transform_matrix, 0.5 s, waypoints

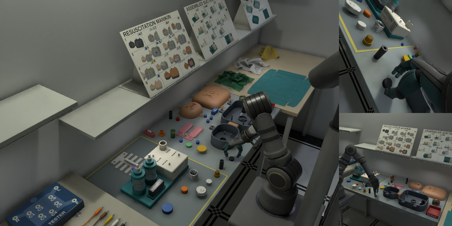R 338 -206 31, 0 0 -100, 94 34 1, 38, tips 12 14 104, 20 65 105, 5 65 105. Base. Camera -68 885 1018, 49 -68 -55, -81 -58 0
matrix: -0.344 0.939 0.004 0.338 0.939 0.344 0.004 -0.206 0.003 0.006 -1.000 0.031; gripper: 0.038; thumb: 0.012 0.014 0.104; index: 0.020 0.065 0.105; middle: 0.005 0.065 0.105
base: 0.000 0.000 0.000

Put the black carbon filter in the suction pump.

matrix: -0.343 0.939 0.003 0.340 0.939 0.343 0.002 -0.205 0.001 0.003 -1.000 0.021; gripper: 0.039; thumb: 0.012 0.013 0.104
